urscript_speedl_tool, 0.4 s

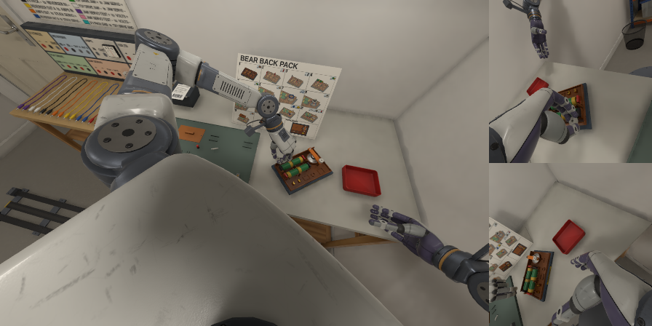R 381 487 101, -74 41 53, 66 60 45, 96, tips 15 -12 123, 21 106 124, 4 106 125, -13 107 122, -28 104 102. L 135 557 337, -1 100 -1, -74 0 67, 9, tips 15 -33 124, 24 -57 125, 6 -57 126, -10 -43 56, -22 -42 51. Base. Head 47 60. Camera 634, 0 87 49, 100 0 0

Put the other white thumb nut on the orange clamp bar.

speedl(in_tool([0.000, 0.000, 0.000, 0.00, 0.00, 0.00]), a=5) # right
rq_move(0) # right
set_thumb([0.000, 0.000, 0.000]) # right
set_index([0.000, 0.000, 0.000]) # right
set_middle([0.000, 0.000, 0.000]) # right
set_ring([0.000, 0.000, 0.000]) # right
set_little([0.000, 0.000, 0.000]) # right
speedl(in_tool([-0.226, -0.125, -0.022, -0.01, 0.00, -1.07]), a=5) # left
rq_move(255) # left
set_thumb([0.000, 0.000, 0.000]) # left
set_index([0.000, 0.000, 0.000]) # left
set_middle([0.000, 0.000, 0.000]) # left
set_ring([0.000, 0.000, 0.000]) # left
set_little([0.000, 0.000, 0.000]) # left
set_base([0.000, 0.000, 0.000])
set_head([0.00, 0.00])
